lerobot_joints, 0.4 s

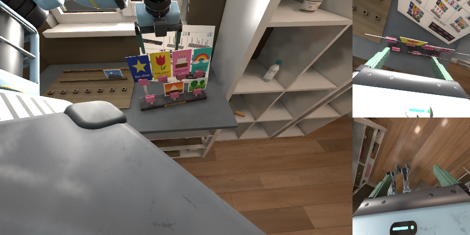R joints 142 62 -80 126 -65 106 -111, 375 -270 287, 1 1 -100, -1 -100 -1, 110. L joints -22 122 72 109 91 -100 97, 506 364 294, 23 28 -93, 77 -63 0, 107. Torso joints 352. Base. Head 38 54. Camera 190 45 483, 46 36 -81, 61 -79 0
{"right_j1.pos": 141.7, "right_j2.pos": 62.0, "right_j3.pos": -79.6, "right_j4.pos": 125.7, "right_j5.pos": -64.6, "right_j6.pos": 106.3, "right_j7.pos": -111.0, "right_grip.pos": 100, "left_j1.pos": -21.9, "left_j2.pos": 122.3, "left_j3.pos": 72.0, "left_j4.pos": 108.8, "left_j5.pos": 91.5, "left_j6.pos": -100.3, "left_j7.pos": 96.9, "left_grip.pos": 97, "t1.pos": 352.1, "forward.pos": 0.0, "left.pos": 0.0, "turn_left.pos": 0.0, "pan.pos": 37.9, "tilt.pos": 53.9}

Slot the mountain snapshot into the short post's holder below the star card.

{"right_j1.pos": 141.8, "right_j2.pos": 62.0, "right_j3.pos": -79.5, "right_j4.pos": 125.6, "right_j5.pos": -64.5, "right_j6.pos": 106.4, "right_j7.pos": -111.0, "right_grip.pos": 100, "left_j1.pos": -20.8, "left_j2.pos": 108.7, "left_j3.pos": 72.1, "left_j4.pos": 108.2, "left_j5.pos": 85.2, "left_j6.pos": -101.7, "left_j7.pos": 80.9, "left_grip.pos": 97, "t1.pos": 351.6, "forward.pos": 0.1, "left.pos": 0.1, "turn_left.pos": 0.0, "pan.pos": 37.9, "tilt.pos": 53.9}
